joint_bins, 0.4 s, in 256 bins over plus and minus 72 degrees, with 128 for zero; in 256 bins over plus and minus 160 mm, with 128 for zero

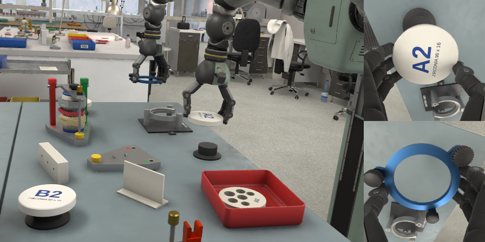R joints 109 28 -127 73 -68 24 -77, 644 -274 976, 1 0 -100, -86 -50 0, 102, tips 0 -63 145, 23 54 147, 0 57 147, -23 50 147. L joints 109 36 -115 110 -70 6 -19, 515 179 967, 7 0 -100, 100 -3 7, 85, tips 0 52 145, 23 -49 147, 0 -50 147, -23 -40 147. Torso joints 761. Base. Camera 737 1217 1241, -15 -95 -27, -99 13 8

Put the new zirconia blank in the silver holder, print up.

128 128 128 128 128 128 128 176 128 128 128 128 128 128 128 128 128 128 128 128 125 112 133 126 136 111 143 142 128 128 128 128 128 128 128 128 128 128 128 128 128 128 128 128
